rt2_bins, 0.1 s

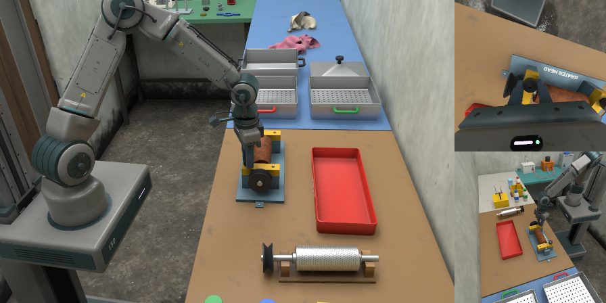R 466 247 954, 1 0 -100, -44 90 -1, 28. Camera 646 -730 1647, -20 81 -55, 98 20 -5

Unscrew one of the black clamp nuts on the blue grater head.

0 128 128 128 127 128 168 255
